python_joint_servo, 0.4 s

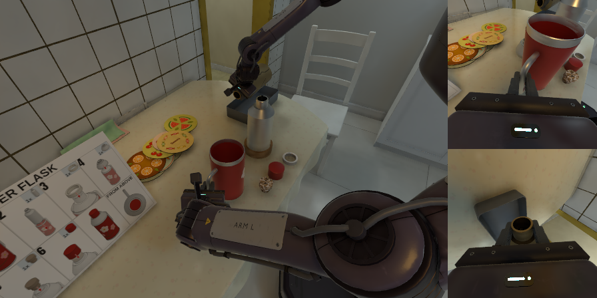R joints 70 46 -111 64 -50 -36 -128, 559 -488 152, 26 -56 -79, 78 -36 51, 42. L joints 49 18 -83 37 -30 41 -155, 570 16 127, 13 -87 -47, -99 -14 0, 11. Torso joints 909. Base. Camera 415 413 689, 17 -70 -70, -98 -20 -4
right.servo_j([1.226, 0.807, -1.935, 1.125, -0.867, -0.632, -2.239])
right.gripper.move(0.042)
left.servo_j([0.860, 0.311, -1.456, 0.648, -0.532, 0.719, -2.699])
left.gripper.move(0.011)
torso.move(0.909)
base.move(0.000, 0.000, 0.000)

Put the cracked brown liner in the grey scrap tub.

right.servo_j([1.215, 0.815, -1.950, 1.120, -0.827, -0.627, -2.257])
right.gripper.move(0.033)
left.servo_j([0.857, 0.313, -1.452, 0.653, -0.528, 0.715, -2.700])
left.gripper.move(0.000)
